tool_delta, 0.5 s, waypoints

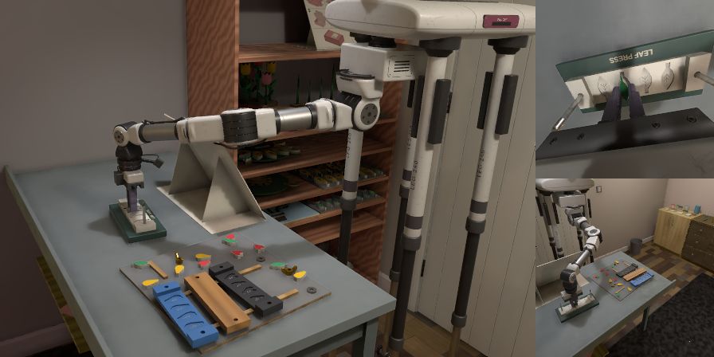R -387 626 1404, 0 100 0, 50 0 -87, 13. Base. Camera 677, 1 35 94, 100 -3 0

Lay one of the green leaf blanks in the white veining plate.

R500500507500500500498 B500500500
